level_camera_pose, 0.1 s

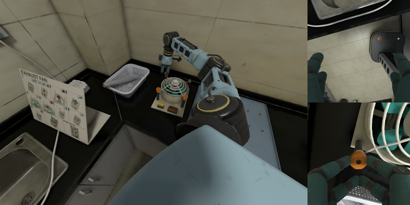R 74 449 632, -10 100 1, -8 0 -100, 19, tips 18 -18 130, 19 17 130, -19 6 126, -19 -4 126. L -395 269 -247, 0 100 0, 67 0 74, 112, tips 19 66 131, 19 -66 131, -19 -66 131, -19 66 131. Base. Head -48 51. Camera 565, 0 78 62, 100 0 0
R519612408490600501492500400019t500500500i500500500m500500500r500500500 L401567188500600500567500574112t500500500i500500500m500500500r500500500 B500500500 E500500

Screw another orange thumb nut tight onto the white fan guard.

R519612411492600506441500419004t500524489i500465479m500479487r500521487
